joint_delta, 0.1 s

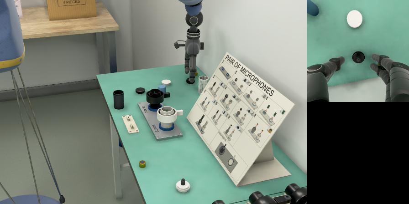R joints 88 9 -113 67 -68 7 81, 893 10 847, -1 0 -100, 38 93 0, 75, tips 0 -49 177, 15 48 179, -15 48 178. Torso joints 794. Base. Camera 137 -1417 1576, 32 82 -48, 93 -37 0

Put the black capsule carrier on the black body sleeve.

R496498499496503499498494t500505500i500495500m500495500 B500500500
